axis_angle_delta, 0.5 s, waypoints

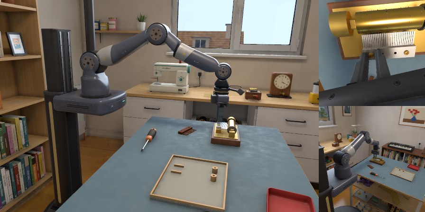R 698 43 77, 0 0 -100, 28 -96 0, 16. Base. Camera 779 -1085 422, -31 92 -26, 95 32 2

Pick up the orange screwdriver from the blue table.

position: -3.3 -1.4 2.6; rotation: -0.22 0.02 0.97 30.9; gripper: 5.0
base: 0.0 0.0 0.0
